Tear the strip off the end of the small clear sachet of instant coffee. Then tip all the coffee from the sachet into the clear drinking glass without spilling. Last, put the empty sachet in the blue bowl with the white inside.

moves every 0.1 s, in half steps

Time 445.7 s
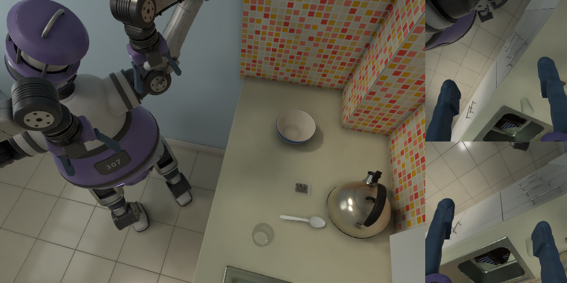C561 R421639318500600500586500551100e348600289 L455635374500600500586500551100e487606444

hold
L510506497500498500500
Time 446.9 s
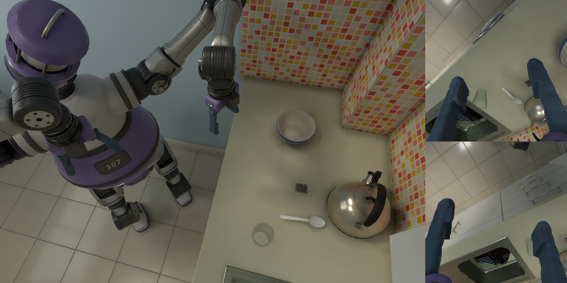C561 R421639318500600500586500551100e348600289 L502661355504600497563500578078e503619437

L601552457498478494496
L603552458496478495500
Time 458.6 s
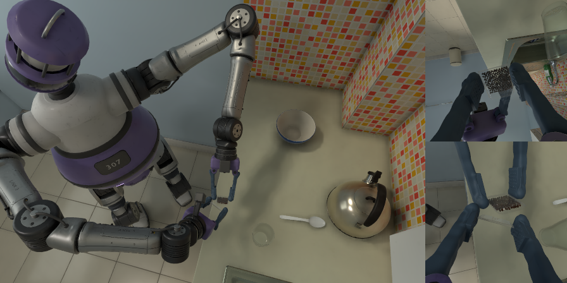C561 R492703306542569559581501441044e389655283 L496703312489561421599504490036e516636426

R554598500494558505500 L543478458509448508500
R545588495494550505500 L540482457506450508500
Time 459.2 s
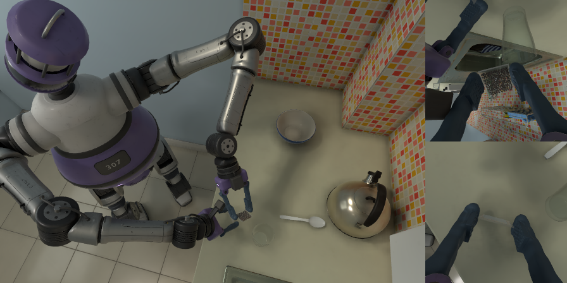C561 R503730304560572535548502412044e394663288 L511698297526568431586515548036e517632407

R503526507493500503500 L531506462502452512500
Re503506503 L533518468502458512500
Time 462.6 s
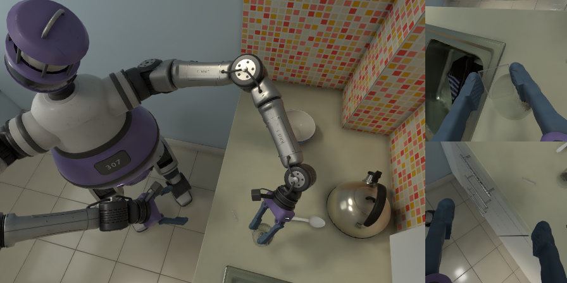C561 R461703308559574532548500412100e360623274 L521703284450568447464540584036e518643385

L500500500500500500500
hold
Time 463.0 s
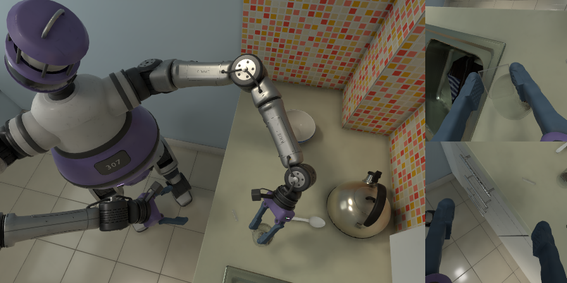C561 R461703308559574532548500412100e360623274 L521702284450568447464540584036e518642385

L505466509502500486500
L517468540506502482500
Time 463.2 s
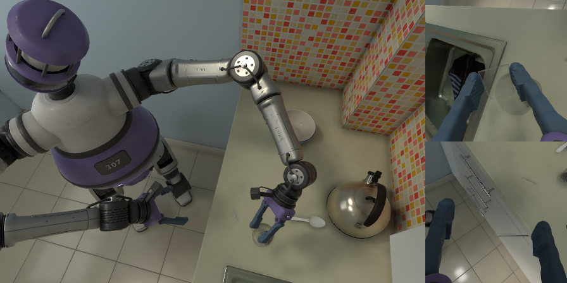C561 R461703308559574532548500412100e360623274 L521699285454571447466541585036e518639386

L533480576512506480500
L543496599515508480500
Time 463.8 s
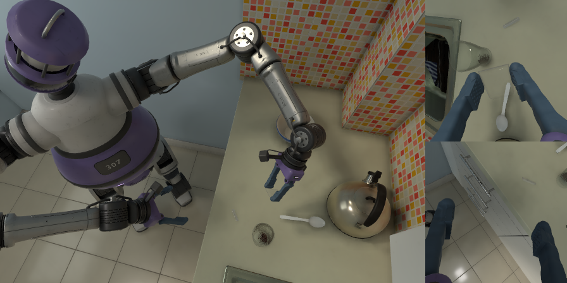C561 R461703308559574532548500412100e360623273 L535698317466586462480533592036e518633407

L549512612519508485500
L549512612519506485500e492500558
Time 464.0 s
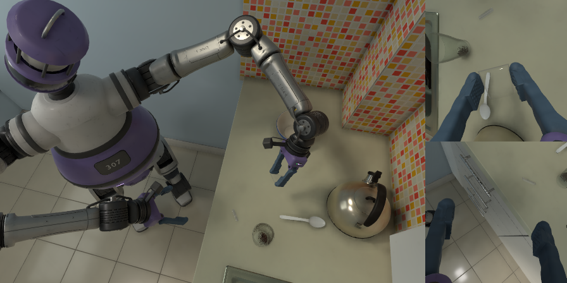C561 R461703308559574532548500412100e360623273 L541699329470590469484528595036e518633414

L549512612519506485500e491502556
L549510612519504485500
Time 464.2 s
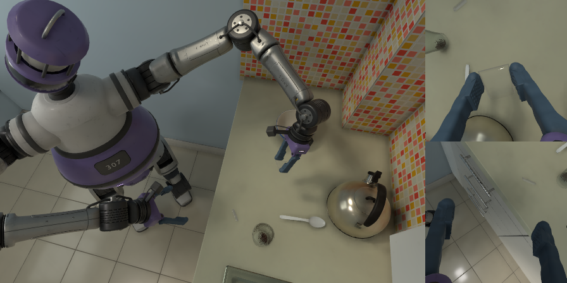C561 R461703308559574532548500412100e360623273 L546700341474593475488523597036e517634421

L549510612520504486500
L549510612520504486500
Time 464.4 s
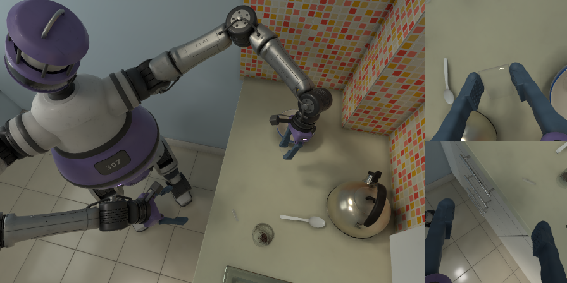C561 R461703308559574532548500412100e360623273 L551701354479596481490517598036e516636428

L549510612519504485500
L549514612519502485500
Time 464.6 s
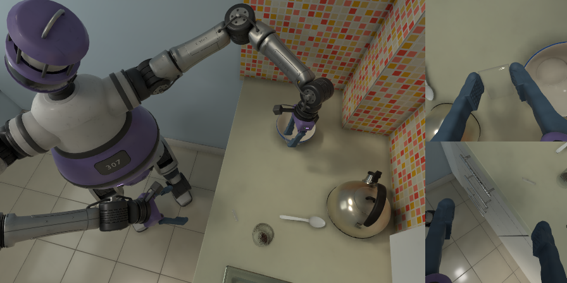C561 R461703308559574532548500412100e360623273 L555702363483598486492513599036e515639434

L548520608520502486500
L540540591517502489500
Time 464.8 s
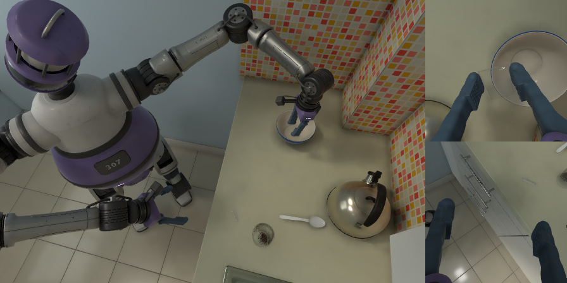C561 R461703308559574532548500412100e360623273 L562704378489599494493505600036e513642439

L530560569511502491500
L518558542506500495500
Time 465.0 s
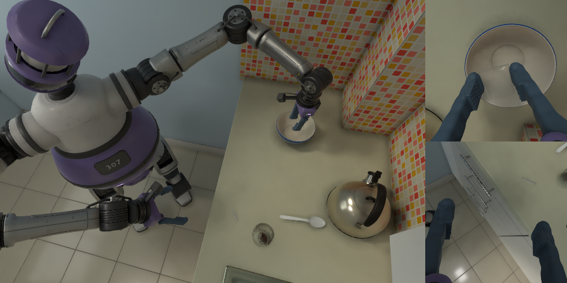C561 R461703308559574532548500412100e360623273 L565711385492600498494502600036e513646442

L508542519
L503520507
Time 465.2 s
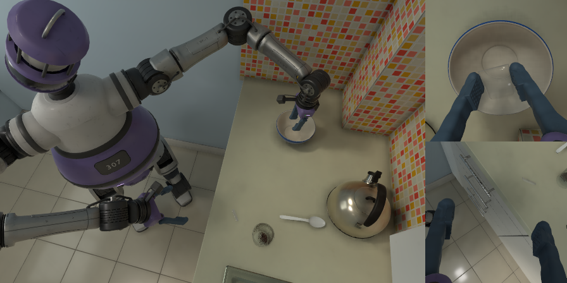C561 R461703308559574532548500412100e360623274 L566716388493600499494500600036e513648443

L501506502
hold
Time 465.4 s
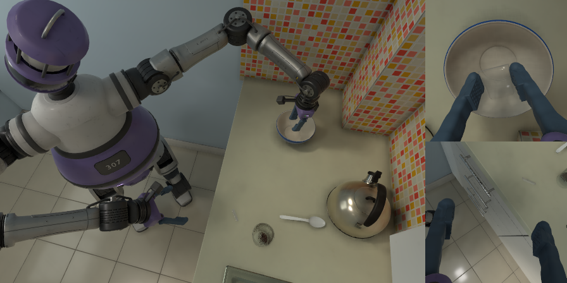C561 R461703308559574532548500412100e360623274 L566717388493600500494500600036e513648443

hold
L500516500
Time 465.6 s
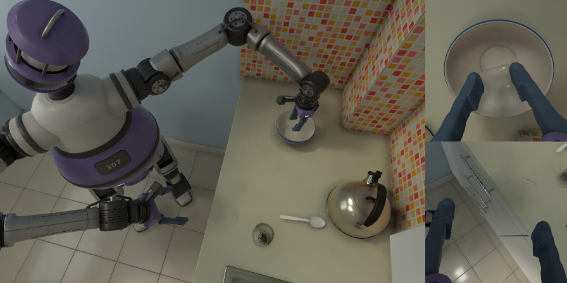C561 R461703308559574532548500412100e360623274 L566717388493600500494500600036e513648443

L500532500
L501546502e506516495
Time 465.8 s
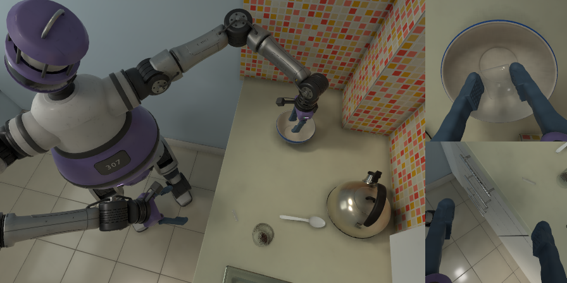C561 R461703308559574532548500412100e360623274 L566720388493600499494500600036e513650443

L501550502e504524499
L503544500e506530498
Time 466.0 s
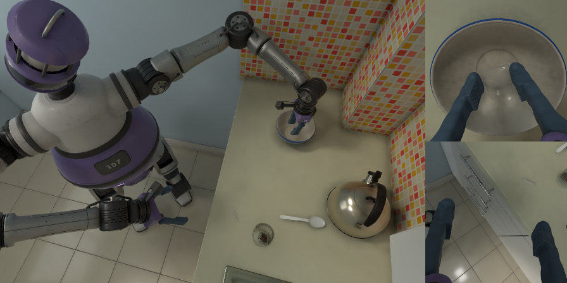C561 R461703308559574532548500412100e360623274 L566726388493600500494500600036e514652443

L503534500e503526500
L500518500
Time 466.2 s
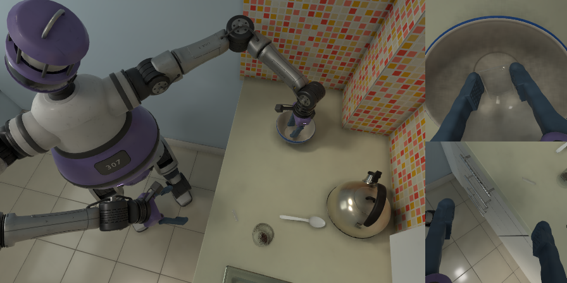C561 R461703308559574532548500412100e360623274 L567730388493600500493500600036e514656442

hold
hold
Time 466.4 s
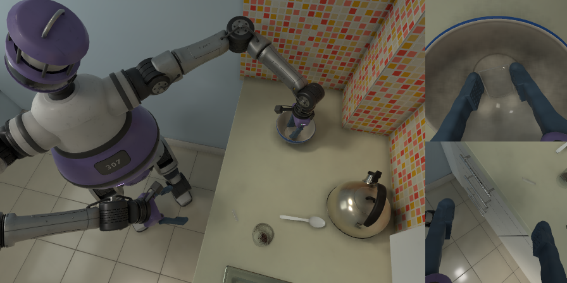C561 R461703308559574532548500412100e360623274 L567730388493600499493500600036e514656443

L500500500
L500500500500500500513
hold
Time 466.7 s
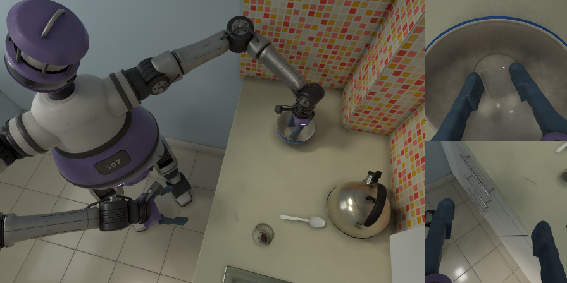C561 R461703308559574532548500412100e360623274 L567730388493600499494500600036e514656443

hold
hold
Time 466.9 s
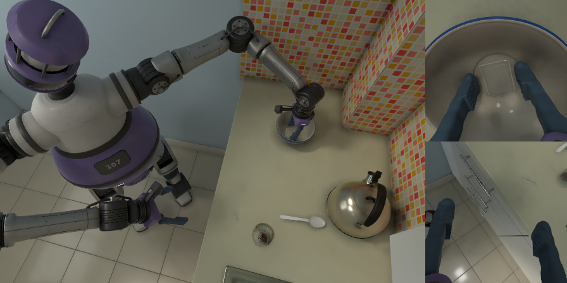C561 R461703308559574532548500412100e360623274 L567730388493600499493500600049e514656443

L501498502
L501480502
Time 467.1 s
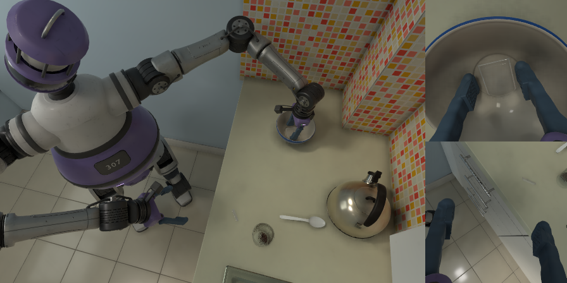C561 R461703308559574532548500412100e360623274 L567730388493600499493500600049e514655443

L499458498500500500504
L495426494
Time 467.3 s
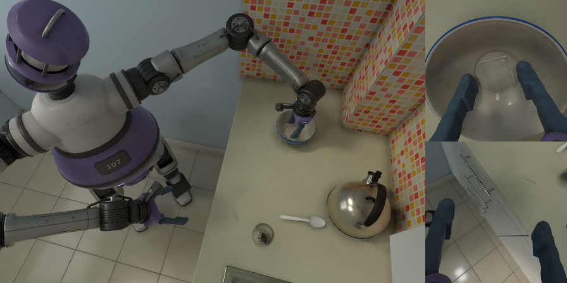C561 R461703308559574532548500412100e360623274 L567726388493600499494500600053e514652442

L488404489500500500519
L472400471
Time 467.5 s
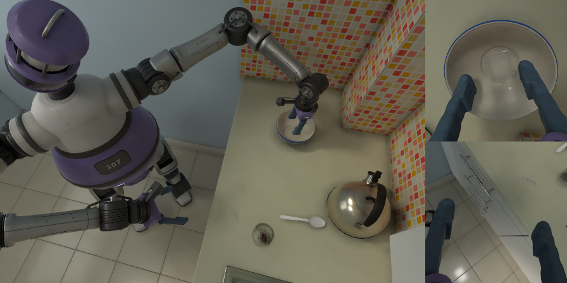C561 R461703308559574532548500412100e360623274 L566715387494600499493500600067e513646443

L454408452501500502525
L446420443
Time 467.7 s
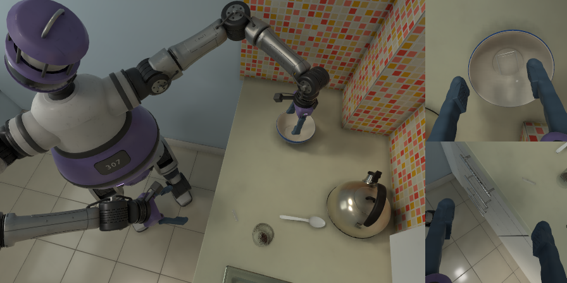C561 R461703308559574532548500412100e360623274 L561704382494600500493500600086e512641442

L448434445498500501514
L459452459
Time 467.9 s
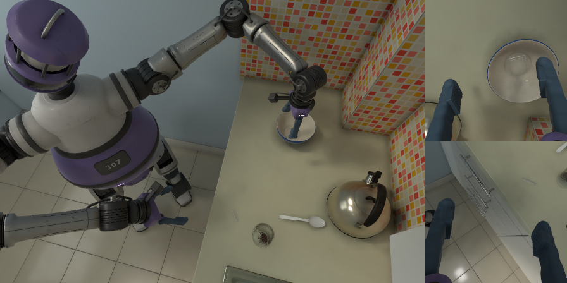C561 R461703308559574532548500412100e360623274 L555697375494600500493500600100e511637440

L474470474
L489486486
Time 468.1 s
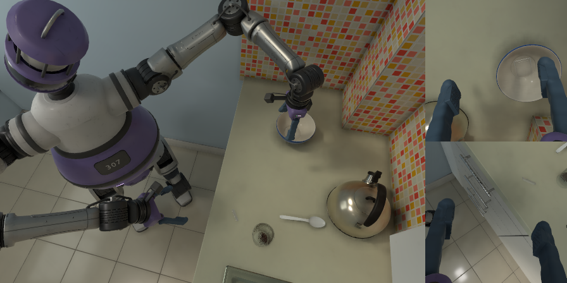C561 R461703308559574532548500412100e360623274 L552693372493600499493500600100e511634439

hold
hold
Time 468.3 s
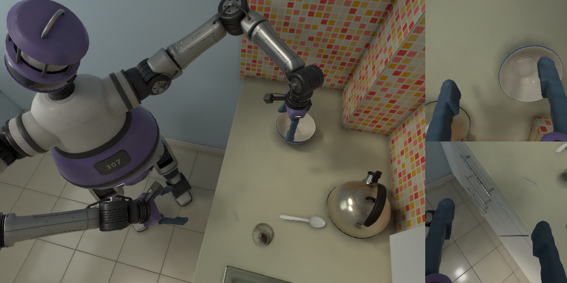C561 R461703308559574532548500412100e360623274 L551693372493600499493500600100e511634439

hold
hold
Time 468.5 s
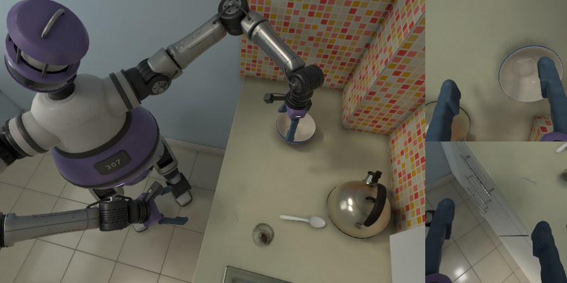C561 R461703308559574532548500412100e360623274 L551693372493600499493501600100e511634439

hold
hold
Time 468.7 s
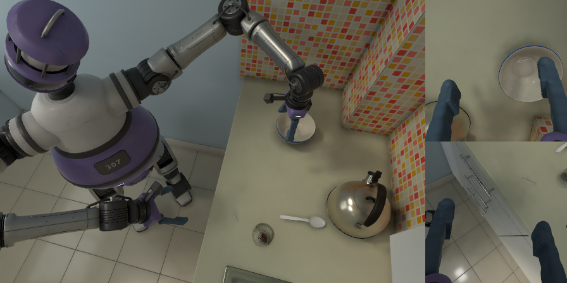C561 R461703308559574532548500412100e360623274 L551693372493600499493501600100e511634439

hold
hold
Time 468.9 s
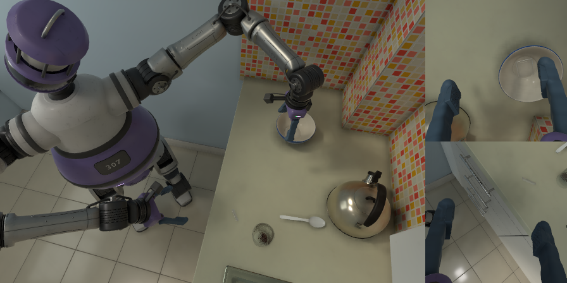C561 R461703308559574532548500412100e360623274 L551693372493600499493501600100e511634439

hold
hold
